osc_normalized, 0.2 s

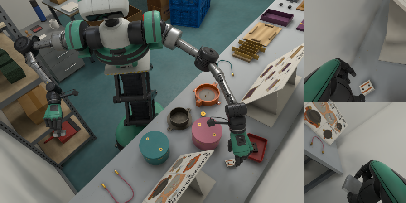R 492 -282 991, 59 -8 -80, 76 38 53, 19, tips 14 23 124, 15 70 125, 6 45 63, -10 43 56, -22 42 51. L 626 512 925, 0 0 -100, -99 -15 0, 32, tips 15 -14 124, 15 -79 125, 6 -43 74, -10 -41 66, -21 -39 60. Base. Camera 977 283 1778, -62 -11 -77, -1 99 -13

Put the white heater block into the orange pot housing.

[0.000, 0.000, 0.000, 0.000, 0.000, 0.000, 0.92, 0.000, 0.000, 0.000, 0.000, 0.000, 0.000, 0.000, 0.000, 0.000, 0.000, 0.000, 0.000, 0.000, 0.000, 0.000, 0.001, -0.001, -0.140, 0.001, 0.000, -0.004, 0.33, 0.000, 0.000, 0.000, 0.000, 0.000, 0.000, 0.000, 0.000, 0.000, 0.000, 0.000, 0.000, 0.000, 0.000, 0.000, 0.000, 0.000, 0.000]
